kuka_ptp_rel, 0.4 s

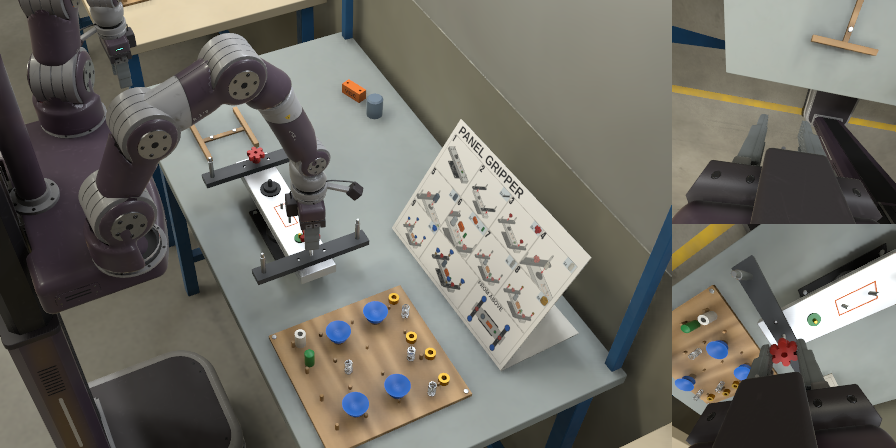R joints -3 26 34 100 0 21 -161, 411 -168 137, 0 0 -100, 29 96 0, 36. L joints 60 17 33 113 0 17 -61, 212 452 165, 0 0 -100, 0 -100 0, 45. Torso joints 815. Base. Camera -42 -1218 1448, 29 60 -74, 90 -44 0

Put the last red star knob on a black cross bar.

R: PTP_REL {A1 0.21, A2 1.16, A3 0.26, A4 -0.78, A5 0.01, A6 -0.65, A7 -0.22}
R: GRIP(26.1)
